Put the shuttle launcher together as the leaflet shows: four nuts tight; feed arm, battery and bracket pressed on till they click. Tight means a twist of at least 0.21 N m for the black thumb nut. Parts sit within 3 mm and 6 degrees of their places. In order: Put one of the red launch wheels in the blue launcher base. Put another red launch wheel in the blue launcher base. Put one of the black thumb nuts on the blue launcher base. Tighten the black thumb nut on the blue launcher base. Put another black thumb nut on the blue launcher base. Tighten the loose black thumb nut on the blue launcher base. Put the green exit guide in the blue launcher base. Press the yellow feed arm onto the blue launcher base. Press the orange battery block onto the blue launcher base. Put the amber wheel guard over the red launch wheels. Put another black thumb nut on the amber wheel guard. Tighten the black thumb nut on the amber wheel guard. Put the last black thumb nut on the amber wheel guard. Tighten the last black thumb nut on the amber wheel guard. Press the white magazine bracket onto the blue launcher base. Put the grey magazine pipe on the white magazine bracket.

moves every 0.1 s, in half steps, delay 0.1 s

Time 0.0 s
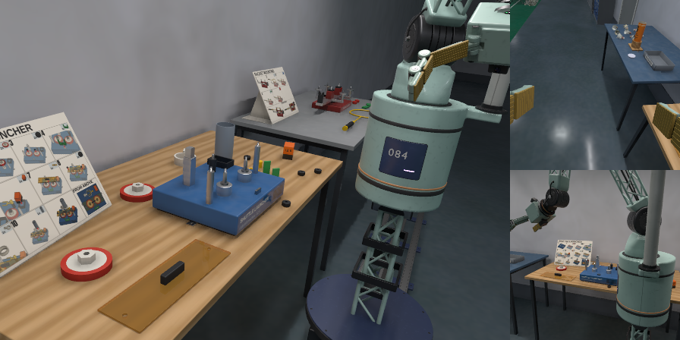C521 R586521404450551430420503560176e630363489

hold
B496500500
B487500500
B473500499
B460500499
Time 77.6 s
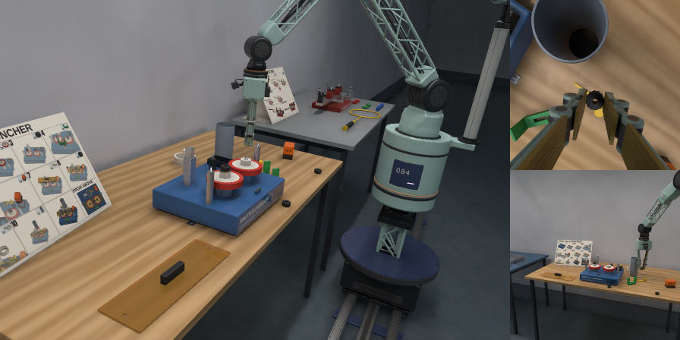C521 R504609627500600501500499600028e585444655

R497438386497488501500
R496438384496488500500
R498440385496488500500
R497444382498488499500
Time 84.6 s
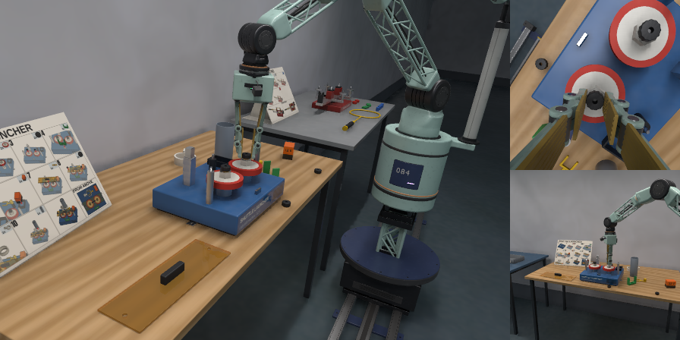C521 R502598555500600500400500497028e588460616

R500500500500536500500
R498500499500556500500
R498500499500574500500
R498500499500580500500
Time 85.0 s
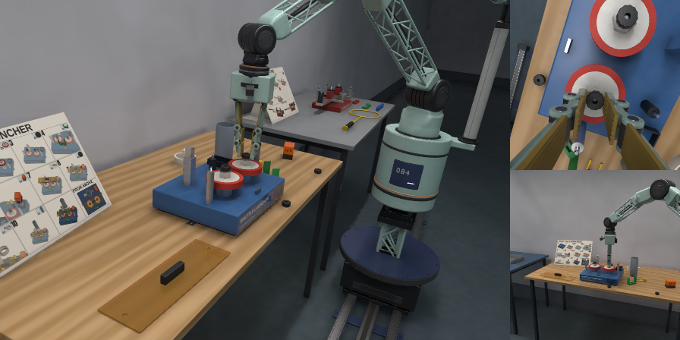C521 R502598555500600500405500530028e588460616

R498500499500574500500
R498500499500546500500
hold
hold
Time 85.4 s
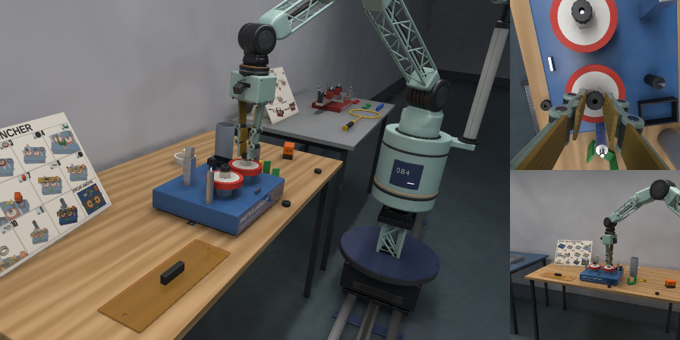C521 R502598555500600500425500567028e588460616

R498500499500498500510
R498500499500494500509
R498500499500484500500
R499500502500458500500
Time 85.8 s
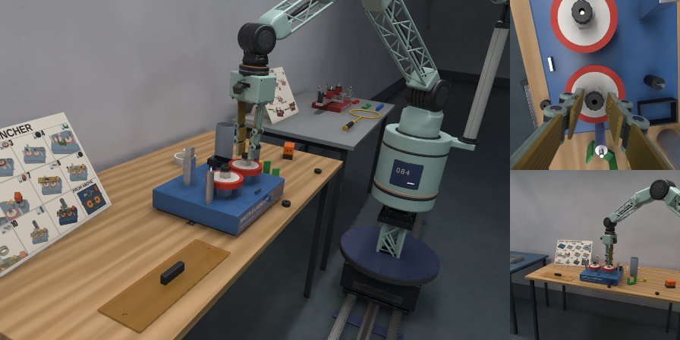C521 R502598555500600500425500566038e588460616

R500500500500430500500
R500500500500418500500
R500500500500416500500
R502500501500416500500
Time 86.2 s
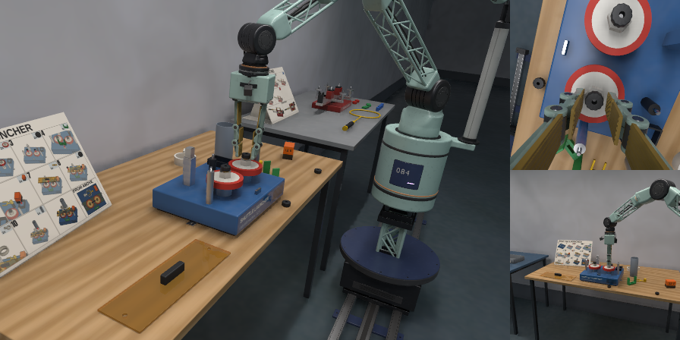C521 R502598555500600500402500522037e588460616

R502500501500416500500
R500500500500416500500
R500500500500416500500
R500500500500416500500
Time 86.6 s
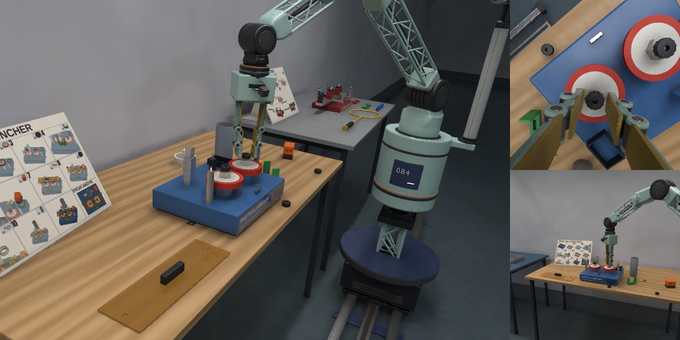C521 R502598555500600500408500461037e588460616

R500500500500418500500
R500500500500418500500
R500500500500416500500
R500500500500416500500
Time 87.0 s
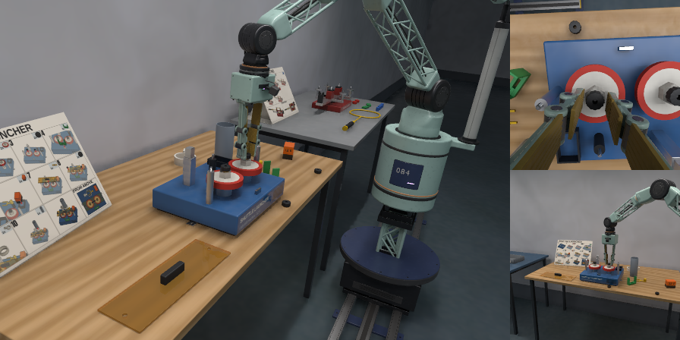C521 R502598555500600500447500415037e588460616

R500500500500418500500
R500500500500418500500
R500500500500416500500
R500500500500416500500
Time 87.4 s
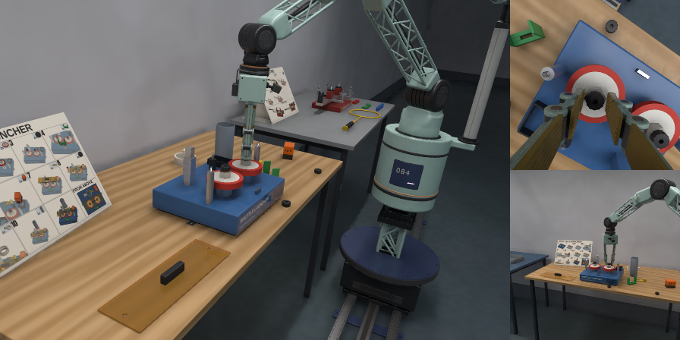C521 R502598555500600500506500400037e588460616

R500500500500416500500
R500500500500416500500
R500500500500418500500
R500500500502418501500
